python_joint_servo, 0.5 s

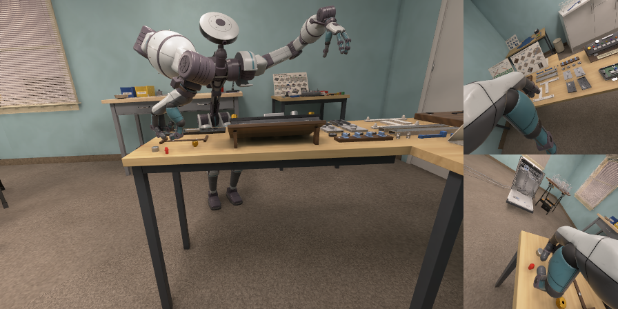R joints 140 28 -129 58 -78 107 -25, 865 -394 806, -4 -3 -100, -69 -73 5, 5, tips 24 40 133, 26 76 136, 9 54 93. L joints 86 114 -28 115 107 -68 13, 520 573 1119, 0 0 -100, -100 0 0, 119, tips 22 14 152, 30 -130 154, 6 -130 154. Torso joints 268. Base. Camera 1592 -393 969, -91 27 -31, 30 95 -5
right.servo_j([2.446, 0.484, -2.246, 1.011, -1.362, 1.863, -0.440])
right.gripper.move(0.005)
right.move_thumb(0.024, 0.040, 0.133)
right.move_index(0.026, 0.076, 0.136)
right.move_middle(0.009, 0.054, 0.093)
left.servo_j([1.507, 1.996, -0.488, 2.006, 1.871, -1.188, 0.228])
left.gripper.move(0.119)
left.move_thumb(0.022, 0.014, 0.152)
left.move_index(0.030, -0.130, 0.154)
left.move_middle(0.006, -0.130, 0.154)
torso.move(0.268)
base.move(0.000, 0.000, 0.000)

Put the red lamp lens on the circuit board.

right.servo_j([2.415, 0.480, -2.249, 0.973, -1.375, 1.842, -0.463])
right.gripper.move(0.012)
right.move_thumb(0.024, 0.036, 0.133)
right.move_index(0.026, 0.081, 0.136)
